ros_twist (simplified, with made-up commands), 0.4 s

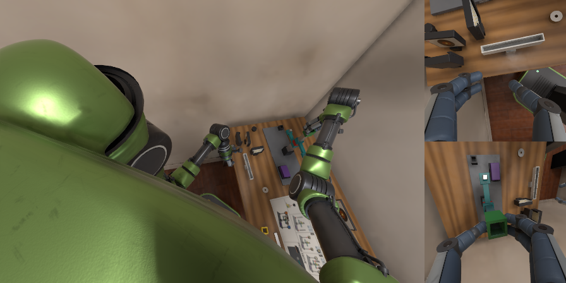R 674 -134 300, -14 14 -98, -71 68 20, 26, tips 0 -21 145, 12 23 146, -12 22 146. L 406 122 111, 32 -27 -91, -84 -52 -15, 46, tips 0 32 145, 12 -30 146, -12 -30 146. Base. Camera 85 37 962, 35 25 -90, 58 -81 0

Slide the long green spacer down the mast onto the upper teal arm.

right_twist: {linear: {x: 0.003, y: -0.001, z: -0.128}, angular: {x: 0.00, y: 0.00, z: 0.00}}
right_gripper: {position: 0.011}
right_thumb: {thumb_x: 0.000, thumb_y: 0.000, thumb_z: 0.000}
right_index: {index_x: 0.000, index_y: 0.000, index_z: 0.000}
right_middle: {middle_x: 0.000, middle_y: 0.000, middle_z: 0.000}
left_twist: {linear: {x: 0.000, y: 0.000, z: 0.000}, angular: {x: 0.00, y: 0.00, z: 0.00}}
left_gripper: {position: 0.045}
left_thumb: {thumb_x: 0.000, thumb_y: 0.000, thumb_z: 0.000}
left_index: {index_x: 0.000, index_y: 0.000, index_z: 0.000}
left_middle: {middle_x: 0.000, middle_y: 0.000, middle_z: 0.000}
cmd_vel: {linear: {x: 0.000, y: 0.000}, angular: {z: 0.000}}
